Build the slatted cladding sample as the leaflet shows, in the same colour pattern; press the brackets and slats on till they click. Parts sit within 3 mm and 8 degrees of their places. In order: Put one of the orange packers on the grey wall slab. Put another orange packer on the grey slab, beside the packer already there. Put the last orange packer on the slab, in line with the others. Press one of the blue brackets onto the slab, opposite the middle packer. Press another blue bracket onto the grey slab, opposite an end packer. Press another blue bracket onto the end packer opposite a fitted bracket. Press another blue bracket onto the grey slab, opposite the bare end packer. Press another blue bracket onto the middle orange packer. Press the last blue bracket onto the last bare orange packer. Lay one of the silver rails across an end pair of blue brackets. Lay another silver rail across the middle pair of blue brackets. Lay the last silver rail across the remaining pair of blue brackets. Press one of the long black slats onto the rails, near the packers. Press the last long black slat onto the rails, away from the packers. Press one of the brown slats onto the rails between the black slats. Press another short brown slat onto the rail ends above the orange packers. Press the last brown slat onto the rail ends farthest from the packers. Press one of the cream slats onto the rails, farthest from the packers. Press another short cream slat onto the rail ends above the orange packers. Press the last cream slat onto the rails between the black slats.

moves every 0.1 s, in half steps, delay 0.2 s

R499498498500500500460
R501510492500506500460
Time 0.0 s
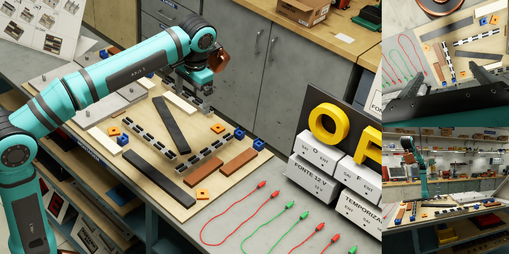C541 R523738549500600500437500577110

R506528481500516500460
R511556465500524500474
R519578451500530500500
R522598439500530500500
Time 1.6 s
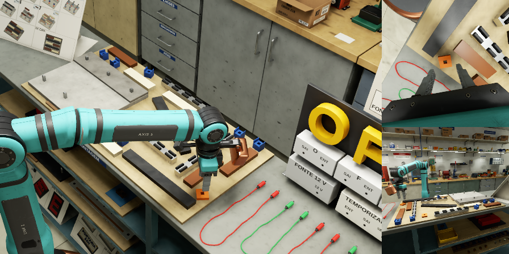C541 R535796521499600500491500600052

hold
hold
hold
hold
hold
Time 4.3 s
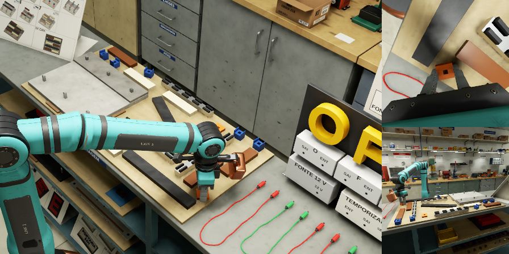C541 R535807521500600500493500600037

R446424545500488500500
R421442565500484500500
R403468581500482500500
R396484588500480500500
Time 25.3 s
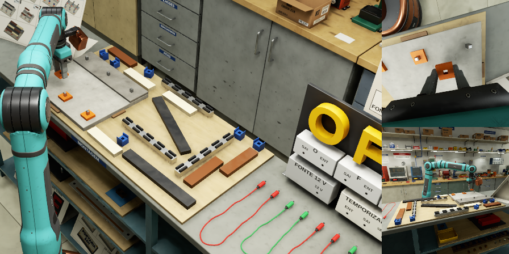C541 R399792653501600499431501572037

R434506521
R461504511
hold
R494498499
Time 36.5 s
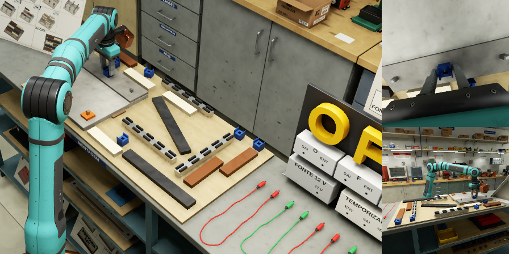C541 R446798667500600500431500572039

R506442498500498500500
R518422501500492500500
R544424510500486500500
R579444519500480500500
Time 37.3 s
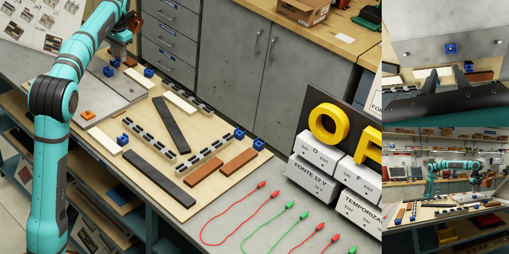C541 R462784671500600500422500562039

R612520527500476500500
R586544519500476500500
R554560513502476499500
R528560504502476499500
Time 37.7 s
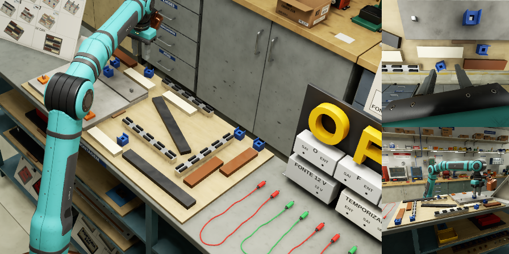C541 R481787677499600500414500551045

R513544501502480499500
R503524498
R500508497500494500500
hold
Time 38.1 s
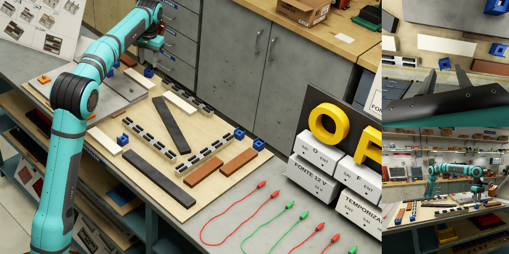C541 R485796678500600500408500540045

hold
hold
R500518497
R500540497502502499500
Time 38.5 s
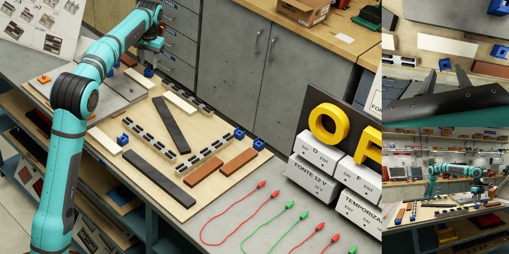C541 R485796678500600500408500539045

R500554497
R499550498
R499532498
hold
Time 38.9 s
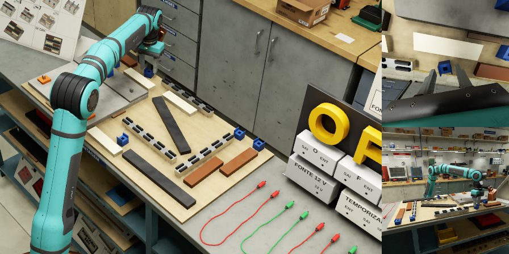C541 R485804678500600500408500540045

R500502497500500500500
R500498497500500500460
R500496497500500500460
R500496497500500500460
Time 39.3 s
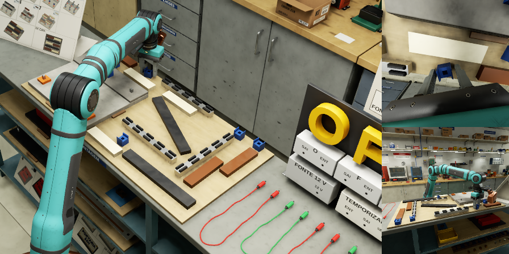C541 R485806678500600500408500540044

R499496498500500500490
R498494497500500500490
R498476497500500500490
R498454494500502500500
R493430480500508500500
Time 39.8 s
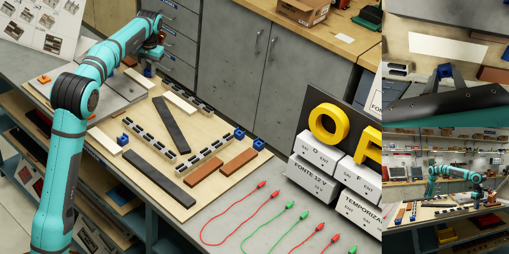C541 R485806678500600500408500540030

R486420461500518500500
R474424430500524500500
R462438404500526500500
R453462385500526500500
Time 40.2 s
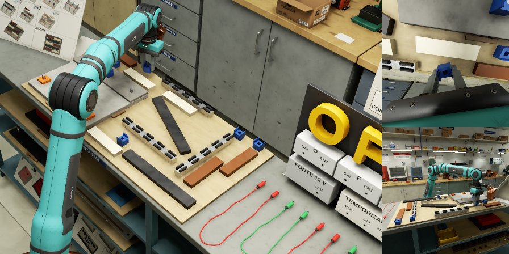C541 R484796674500600500411500545030

R450480378500526500500
R453494385500526500500
R459500396500526500500
R467504418498526501500
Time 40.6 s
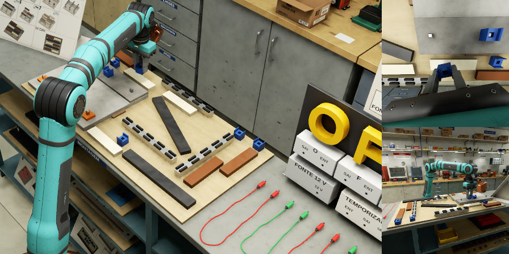C541 R476790656500600500419500558030

R476506436498526501500
R484504462500518500500
R493502480500510500500
hold
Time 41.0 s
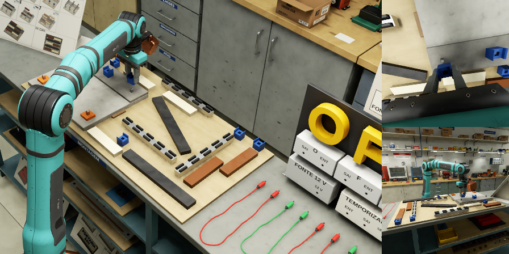C541 R471791643500600500429500570030

hold
hold
hold
R500504497
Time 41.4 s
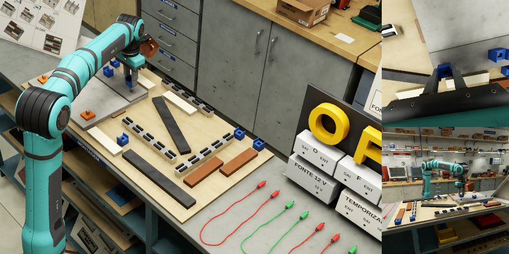C541 R470791642500600500431500572030

R500512497
R500520497
R500520497
R500522497
R500524497
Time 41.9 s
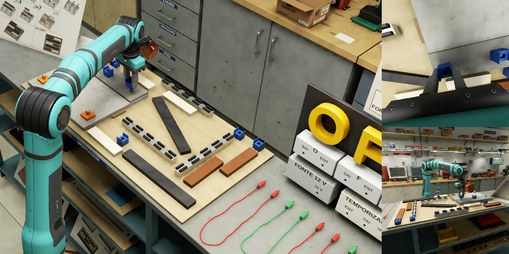C541 R470794642500600500431500572030

R499530498
R499532498
R499528498
R500520497
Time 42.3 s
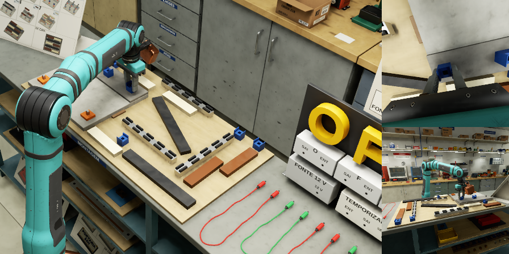C541 R471799642500600500431500572030

hold
R499516498
R499504498
R499490498
R499488498
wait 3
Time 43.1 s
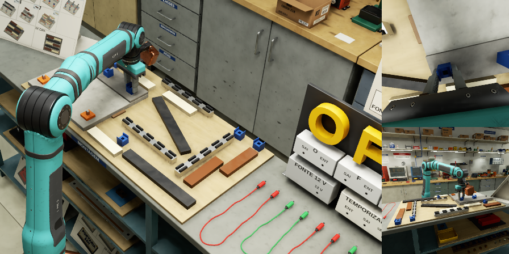C541 R471799642500600500431500572030

R499488498502500499510
R499488498502500499509
hold
R500496497
R500486497
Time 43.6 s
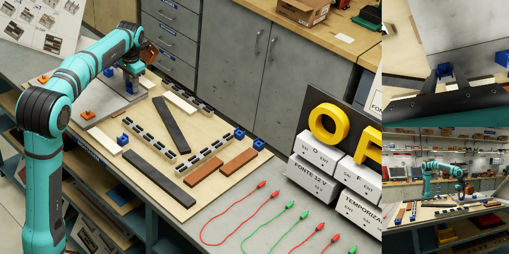C541 R470798642501600500430500572039

R500466497
R504442495
R513422491
R535422477
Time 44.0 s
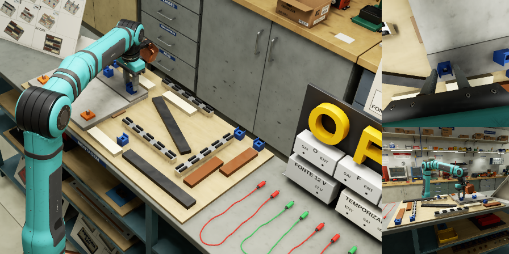C541 R471794642501600500431500572039

R568438460500498500500
R597462446
R616480438498496501500
R619488435500496500506
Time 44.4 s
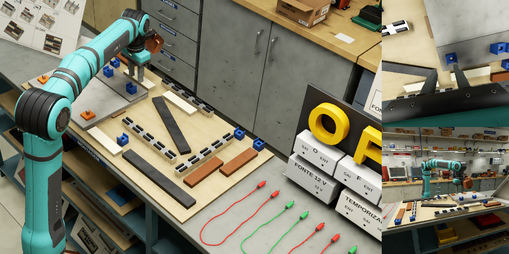C541 R480784637500600500430500571039

R620492434500496500500
R619496433
R620496434499496498500
R620498434499496498500
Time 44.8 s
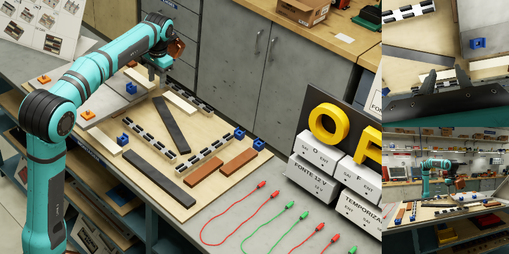C541 R500782626500600500429499570045

R620498434499496498500
R619498433499496498500
R619498433
R620498434499496498500
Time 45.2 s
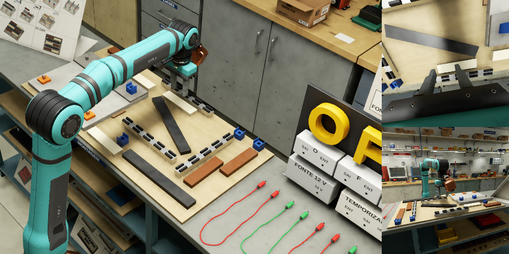C541 R520782616500600500427500568045

R620498434
R619500435500496500500
R619502435502496499500
R617512437
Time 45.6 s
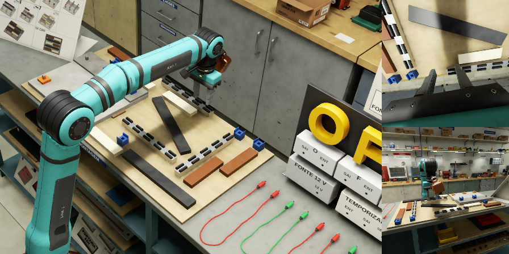C541 R540782605500600500426500567045

R617522437499496498500
R606534442499496498500
R589548452499496498500
R563554464499496498500
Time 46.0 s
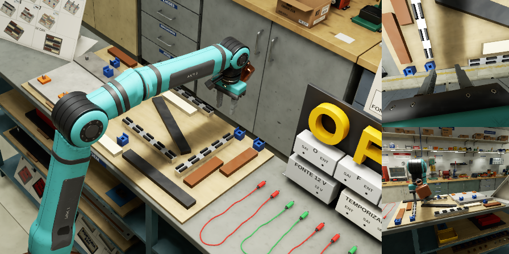C541 R560786595499600500424499565045

R538556477499496498500
R517542490
R504524495
hold
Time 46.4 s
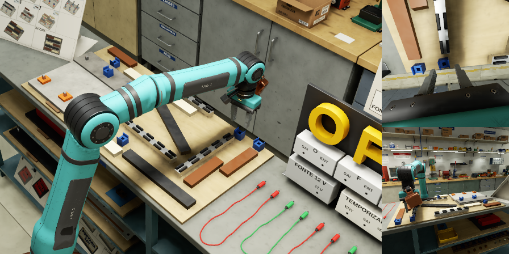C541 R569795590500600500423500564045

R499500498
hold
hold
hold
hold
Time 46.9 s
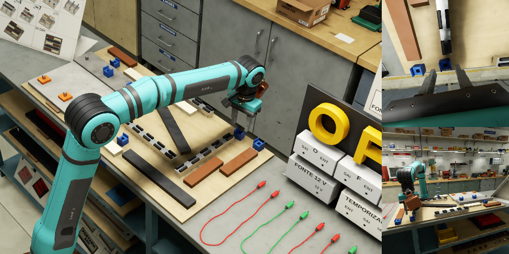C541 R569796590500600500423500563045

R498498501
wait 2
R497522500
R497542500
R498556501
R500552500
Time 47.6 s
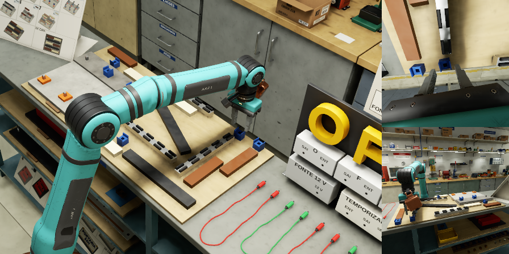C541 R569798590500600500423500563045

R499534498
hold
hold
R497498500502500499460
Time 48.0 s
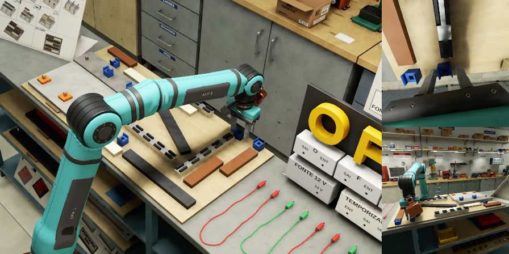C541 R569806591500600500423500563045

R498498501500500500460
R498498501500500500460
R500496500500500500490
R499494498500500500490
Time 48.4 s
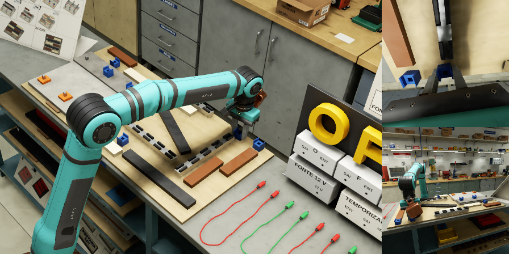C541 R569807591500600500423500563030

R499474498500500500490
R496452498
R486422501
R470408502
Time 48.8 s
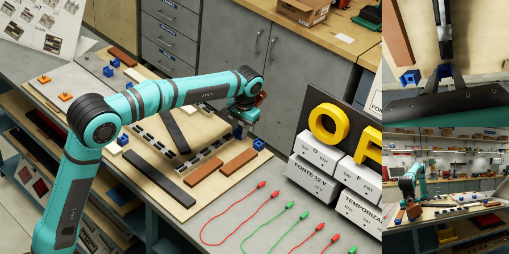C541 R569805591500600500423500563030

R433418507500502500500
R398444513
R370472516500504500500
R359488517
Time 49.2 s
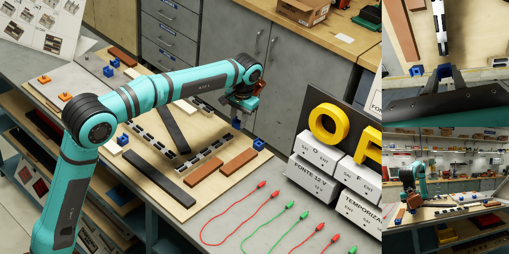C541 R563792591500600500423500564030

R357496518500504500500
R357498518
R357498515501504502500
R357498515
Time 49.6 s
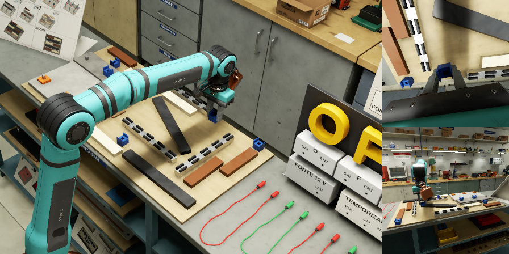C541 R540790594501600500424501565030

R357498515501504502500
R356498516
R356498516501504502500
R357496515
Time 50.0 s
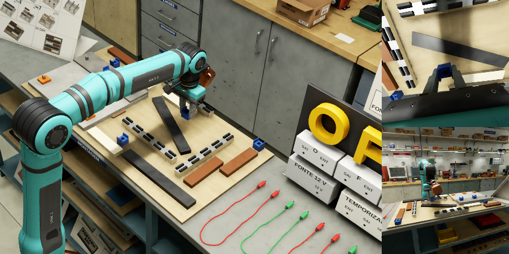C541 R516790597501600500426501567030

R359496517501504502500
R359498517
R357498518501504502500
R356498516
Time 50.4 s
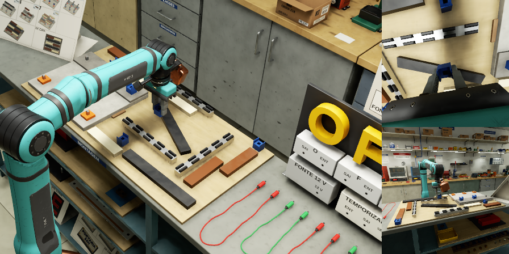C541 R493790600501600500427501568030

R356498516501504502500
R357498515
R357498515500504503500
R360498516
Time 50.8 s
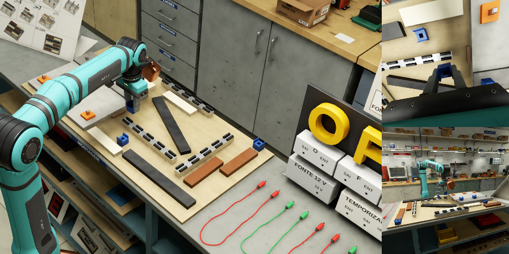C541 R469790603501600500428501570030

R367498515
R382500515501504502500
R404504511
R429506508501504502500
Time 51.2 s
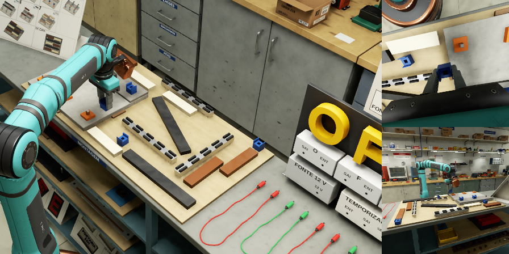C541 R446790606501600500429501571030

R458506504
hold
hold
hold
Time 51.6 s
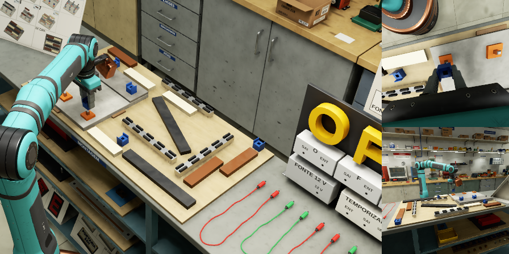C541 R435791607500600500431500572030

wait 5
R499506496
R499514496
R499520496
R500520497
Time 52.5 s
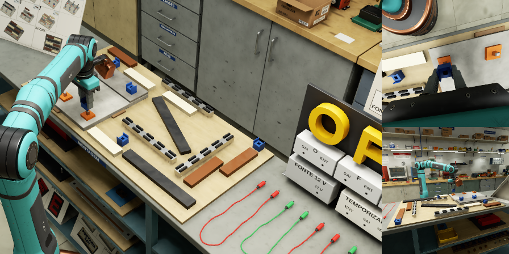C541 R434792607500600500431500572030

R500522497
R500526497
R499530498
R498532497
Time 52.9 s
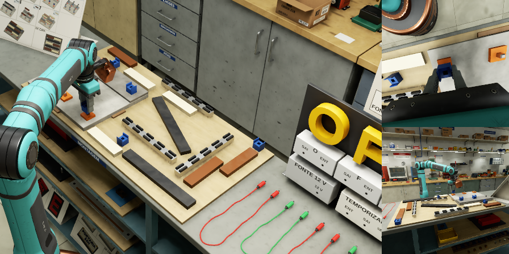C541 R434797607500600500431500572030

R498528497
R499520496
hold
R498516497
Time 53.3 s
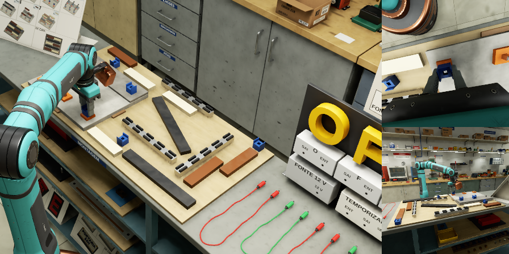C541 R435800607500600500431500572030

R498504497
R498490497
R498488497
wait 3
R498488497500500500510
R499488496500500500509
hold
hold
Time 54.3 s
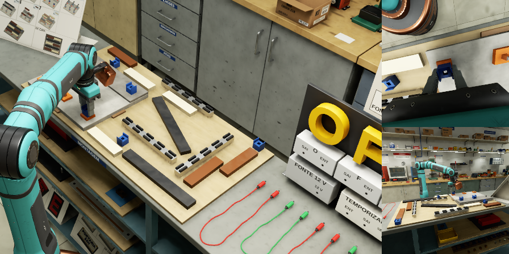C541 R434799607501600500431500572039

R500486500
R499464498
R509440496
R526420491
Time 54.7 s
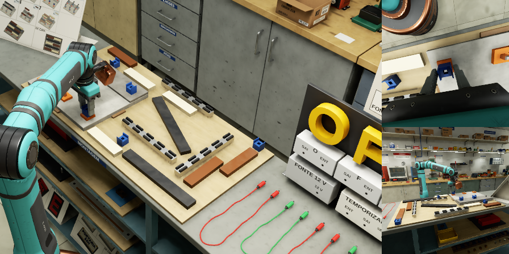C541 R434797607500600500431500572039

R559424486
R593446479
R622472473498500501506
R635490471
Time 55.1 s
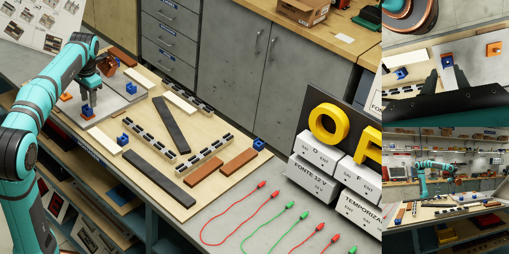C541 R440786606500600500431500572039

R639496470
R641498469
R641498469
R641498469
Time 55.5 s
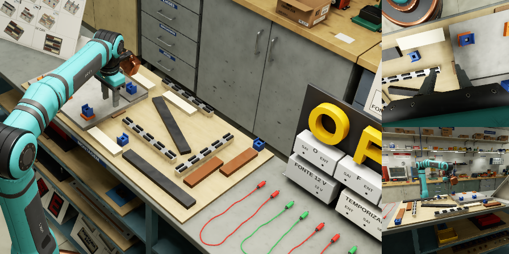C541 R462784602499600500431499572045

R641500469
R641500469500498497500
R641500469
R641500469
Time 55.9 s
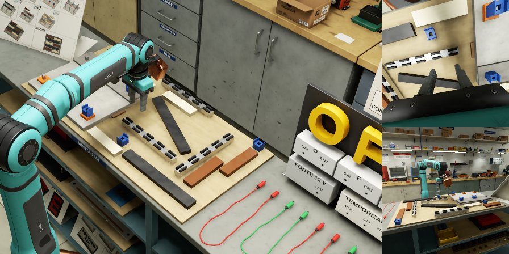C541 R485784597499600500431499572045

R641498469
R642498470
R642498470
R639500470
